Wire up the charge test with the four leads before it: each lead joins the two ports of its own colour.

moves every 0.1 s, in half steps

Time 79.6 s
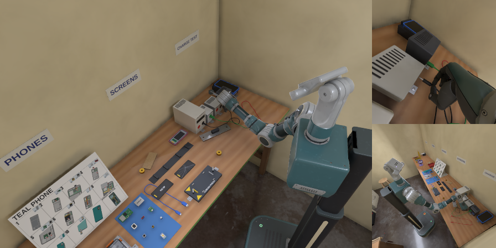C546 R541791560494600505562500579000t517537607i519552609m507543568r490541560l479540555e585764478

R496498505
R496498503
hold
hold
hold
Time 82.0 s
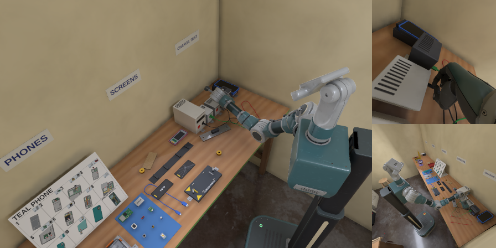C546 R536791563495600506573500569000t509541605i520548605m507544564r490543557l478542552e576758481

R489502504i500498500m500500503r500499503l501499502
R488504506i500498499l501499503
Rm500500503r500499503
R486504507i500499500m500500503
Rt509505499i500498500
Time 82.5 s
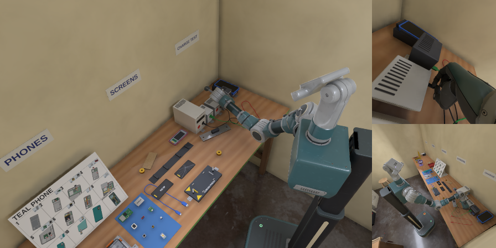C546 R536791563495600506573500568000t508542604i520547605m507544568r490541561l479540555e575757482

hold
Rt510504499i500499500
Rt510501501i500502502m499500501r500500501l500499501
Rt510499501i499503502m499500502r500499503l500499502
Rt510501500i500502501m500500503l500499503
Rt510504499i500499500l500500502
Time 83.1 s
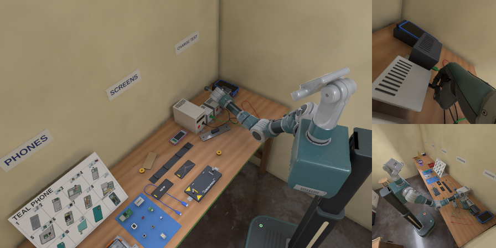C546 R536791564494600506573500568000t508542604i520548605m506544571r490540564l479539558e575757482

Rt511508497i501496498m500500499r500500499l501500500
Rt511509496i501494497r500501498l500501498
R489506504t510501501i500502502m500500498
R488508506t509497503i499506504m500500501r500500501l500500501
Rm500500503
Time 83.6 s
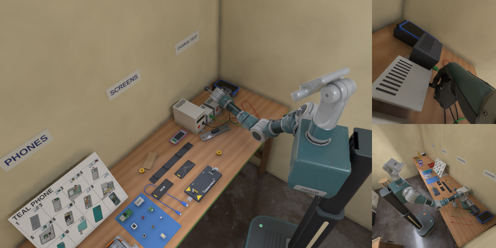C546 R536791564494600506573500568000t508543604i520547605m506544571r490541563l478540557e575757482

R487508505r500499503l501499502
Rt510505498i500498499r500500501
Rt511508497i501495498m500500498r500500499l500500499
Rm500500497r500500497l500501498
Rt510501501i499502502r500501498
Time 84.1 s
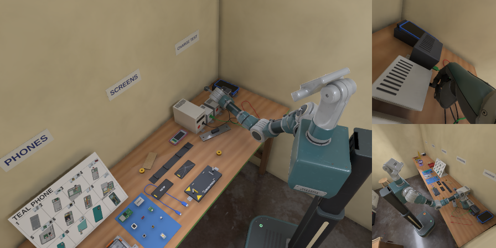C546 R536791563494600506573500568000t508545604i521545603m506544570r490540563l479540557e575757482

Rt510497503i499506505m500500501r500501500l501500500
Rm500500503r500500502l500499502
Ri499505504r500499503
R487508505m500500502l500500502
Rt510501501i499502502
Rt511503500i500500501l501500500
R486512502t511504499i500499500m500500498r500501498l500500499
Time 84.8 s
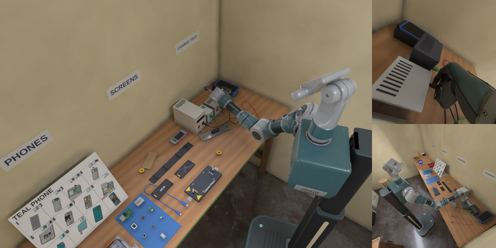C546 R536791564494600506573500568000t507543604i520547605m507544573r490540565l479539559e575757482

R486514502t511503500l500500498
R483514503i500500501
Rt511503500i500499501
Rm500500499r500500499
Ri500500501
Rt510500502i499503503
Rt511499502i499504503m500500501r500500501l500500501
Rt510500502i499502503m500500502r500500502
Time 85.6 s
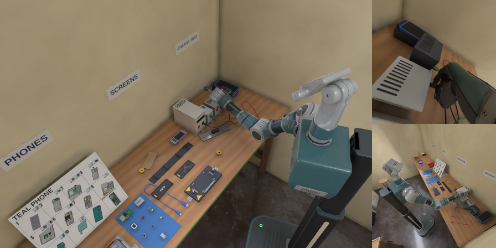C546 R536791564494600506573500568000t507544604i520546604m507544571r490541563l478539557e575757482

Rt511502501i500501502
Rt511503500i500499501m499500500r499500500l501500500
Rt511502500i500500501m500500499r500500499l501500499
Rt511501501i500501502
R482514505t511499502i499503503
R482516505t511500501i499502502m500500501r500500501l500500501
Rt511501501i499501502
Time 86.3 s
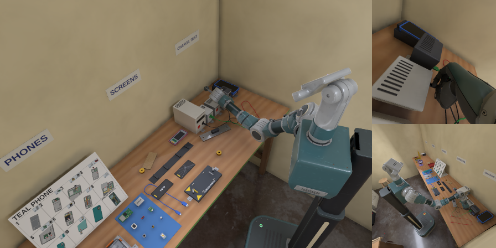C546 R535791564494600507573500568000t507544603i520546603m507543572r490541564l479539558e574757482

R481516507t512505499i500499501m499500500r499500500l500501500
Rt512508497i501496499m500500498r500500498l500500499
Rt512506498i500497500l500500498
R482516505t512497504i499506505m500500499r500500499l500500499
Rm500500502r500500501l500500501
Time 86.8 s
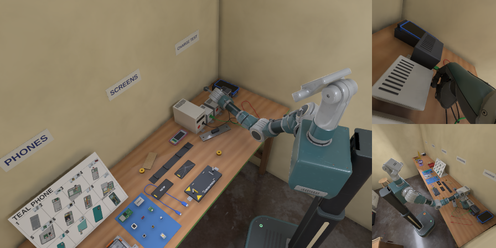C546 R535792564494600507573500568000t506546602i521544602m506543570r490541563l478540556e574756482

Rm500500503r500500502
Rt512496504m500500503r500500503l500500502
hold
Rt513503500i500499501r499500500
Rt513504500m500500499r500500498l501500499
R484520506m500500498l501500498
R484522506t512500502i499502503r500500498
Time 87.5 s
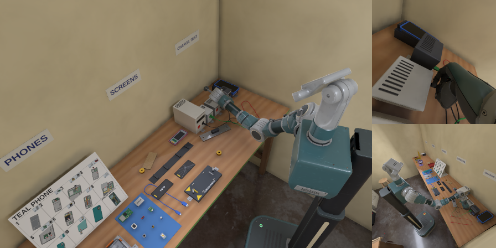C546 R535791564494600507573500568000t506545603i521546603m506543571r490540564l479540558e574756482

R481522507t512499503i499503504m500500501r499500500l501500500
Rt512500502m500500501r500500501l500500501
Ri499502503
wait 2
Rt512501501r500500499
Ri500501503l500500499
Rt513502501m500500499
